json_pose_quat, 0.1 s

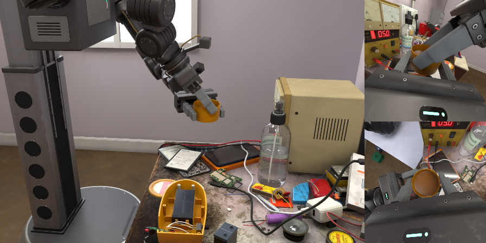R 505 -309 128, 58 15 -80, 26 -97 1, 66. L 503 -315 102, 39 -92 -5, -92 -39 0, 64. Camera 538 -1134 412, -11 92 -38, 99 12 0
{"right": {"position": [0.505, -0.309, 0.128], "rotation": [0.038, -0.940, -0.123, -0.315], "gripper": 0.066}, "left": {"position": [0.503, -0.315, 0.102], "rotation": [0.380, 0.605, -0.401, 0.573], "gripper": 0.064}}

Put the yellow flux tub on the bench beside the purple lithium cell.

{"right": {"position": [0.505, -0.309, 0.127], "rotation": [0.039, -0.940, -0.123, -0.315], "gripper": 0.056}, "left": {"position": [0.503, -0.315, 0.103], "rotation": [0.380, 0.605, -0.401, 0.574], "gripper": 0.090}}
